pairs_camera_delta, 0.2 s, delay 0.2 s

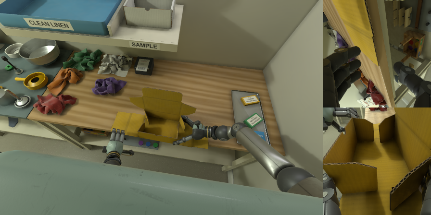R 89 123 823, -93 -2 37, 22 -84 50, 126, tips 0 -79 144, 23 84 143, 0 81 143, -23 81 144. L -250 163 822, -19 -41 89, -36 87 32, 53, tips 0 37 145, 23 -35 146, 0 -34 147, -23 -34 147. Base. Head 8 59. Camera 814, 0 -52 -86

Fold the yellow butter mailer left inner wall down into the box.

R: position x=+1 y=+1 z=+2 rotation rx=+0.0 ry=+0.2 rz=+0.0 thumb thumb_x=+0 thumb_y=+18 thumb_z=+7 index index_x=+0 index_y=-12 index_z=+6 middle middle_x=+0 middle_y=-12 middle_z=+5 ring ring_x=+0 ring_y=-11 ring_z=+5 | L: position x=-2 y=+2 z=+9 rotation rx=+0.2 ry=+0.2 rz=+0.0 grip=+1 thumb thumb_x=+0 thumb_y=+0 thumb_z=+0 middle middle_x=+0 middle_y=+0 middle_z=+0 ring ring_x=+0 ring_y=+0 ring_z=+0 | base forward=+0 left=+0 turn_left=+0.0
